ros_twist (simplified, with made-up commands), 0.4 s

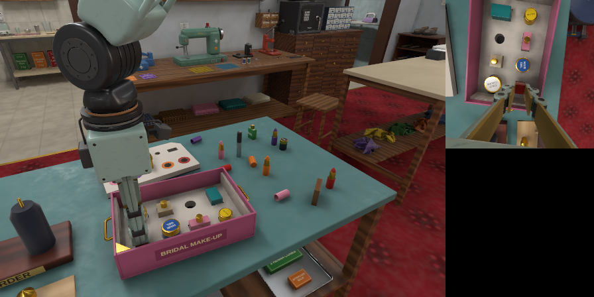R 644 712 70, 1 1 -100, -99 10 0, 24. Camera 228 739 478, 76 -41 -50, -47 -88 0

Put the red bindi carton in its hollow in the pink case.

twist: {linear: {x: 0.000, y: 0.000, z: -0.025}, angular: {x: 0.00, y: 0.00, z: 0.00}}
gripper: {position: 0.017}
